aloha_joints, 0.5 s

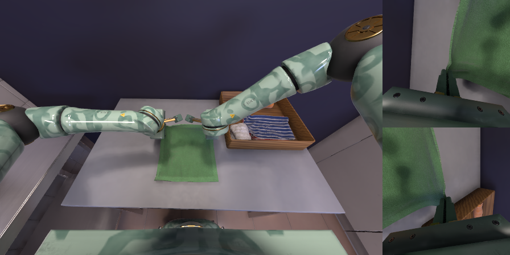R joints 114 10 -135 110 -148 71 10, 517 -86 880, 57 -8 -82, 82 0 57, 3. L joints 83 36 -99 115 62 -91 26, 519 128 880, 57 0 -82, -82 0 -57, 2. Torso joints 309. Base. Head 0 52. Camera 153 0 1338, 62 0 -79, 0 -100 0
[1.452, 0.630, -1.730, 2.004, 1.085, -1.586, 0.456, 0.02, 1.982, 0.182, -2.352, 1.915, -2.587, 1.240, 0.167, 0.02, 0.309, 0.000, 0.000, 0.000, 0.000, 0.908]

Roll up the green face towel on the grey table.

[1.343, 0.586, -1.760, 1.854, 0.749, -1.453, 0.463, 0.01, 1.855, 0.111, -2.426, 1.758, -2.824, 1.276, 0.282, 0.00, 0.309, 0.000, 0.000, 0.000, 0.002, 0.907]
